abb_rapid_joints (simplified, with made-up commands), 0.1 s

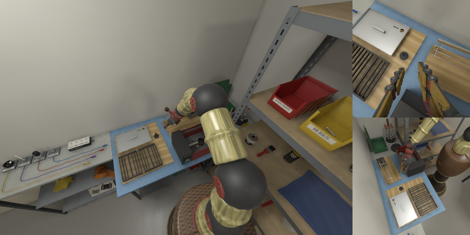R joints 3 14 48 83 55 23 87, 677 54 215, 35 30 -88, 65 -76 0, 34. Torso joints 413. Base. Camera 53 169 1051, 62 -19 -76, -29 -96 0
MoveAbsJ [3.3,14.2,48.2,82.6,54.8,23.2,87.4], v10, fine, tool0;
g_MoveTo 33.7;
Set_torso [412.9];
Set_base [0.0,0.0,0.0];

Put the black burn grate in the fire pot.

MoveAbsJ [-1.5,18.0,50.3,78.0,60.8,19.5,87.4], v400, fine, tool0;
Set_base [0.2,0.0,0.0];
